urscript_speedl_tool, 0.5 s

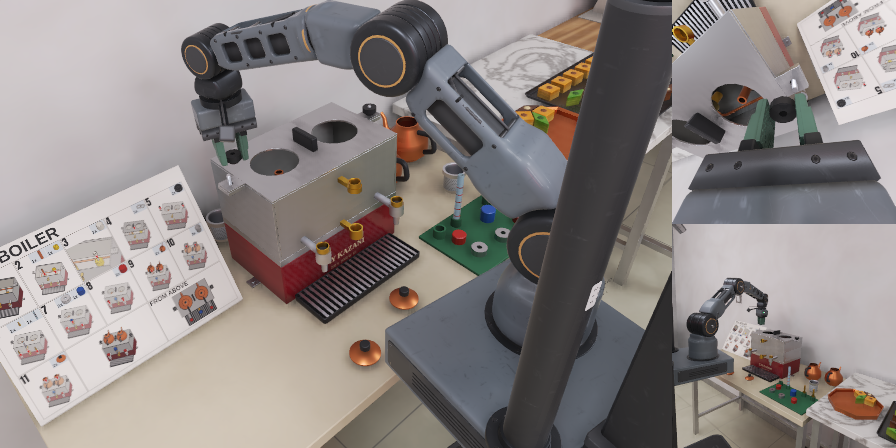R -212 549 883, 1 100 0, -92 1 -40, 28. Base. Camera 1604, -3 63 77, 100 5 0

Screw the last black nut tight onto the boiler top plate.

speedl(in_tool([-0.001, 0.022, 0.025, 0.00, 0.00, -0.12]), a=5)
rq_move(255)
set_base([0.000, 0.000, 0.000])
